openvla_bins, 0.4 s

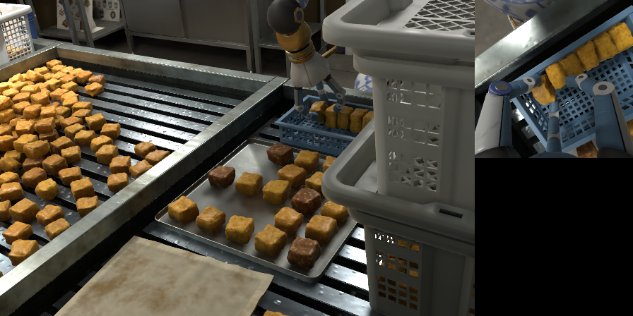R 203 -120 1206, 42 68 60, -5 68 -73, 45, tips 0 -32 146, 25 15 145, -26 15 146. Base. Camera 590, -10 -85 -51

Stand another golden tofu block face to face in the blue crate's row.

134 122 131 138 130 123 90 128 124 129 130 129 128 125 131 128 128 128 128
